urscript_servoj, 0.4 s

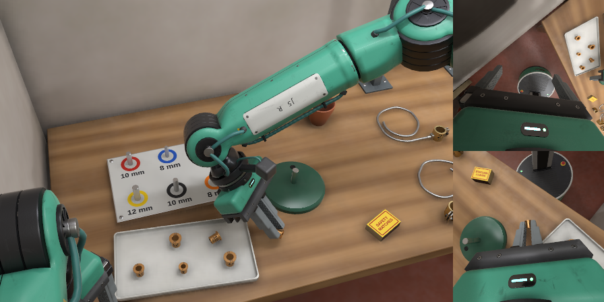R joints 92 19 -117 69 -52 95 40, 575 -136 34, -62 -3 -78, -5 100 0, 11. L joints 93 39 -77 87 -89 104 -132, 651 237 243, 0 0 -100, 0 -100 0, 110. Torso joints 563. Camera 408 340 783, 32 -59 -74, -87 -49 0
servoj([1.6082, 0.3370, -2.0473, 1.2117, -0.9145, 1.6553, 0.6977]) # right
rq_move(229) # right
servoj([1.6159, 0.6880, -1.3466, 1.5173, -1.5507, 1.8233, -2.3063]) # left
rq_move(0) # left
set_torso([0.563])

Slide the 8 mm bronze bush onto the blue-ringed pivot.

servoj([1.7129, 0.4018, -2.0375, 1.3148, -1.0821, 1.4730, 0.7091]) # right
rq_move(255) # right
